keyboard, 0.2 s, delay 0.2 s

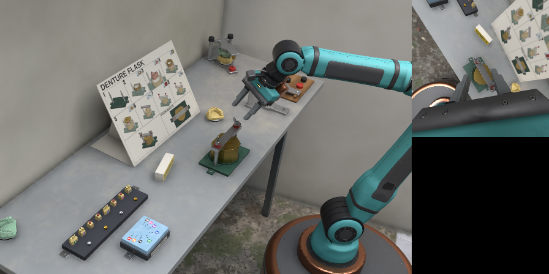R 187 896 1369, -50 87 0, -62 -36 70, 48. Camera 1142, 5 59 80, 100 -8 0

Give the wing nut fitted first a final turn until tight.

esc
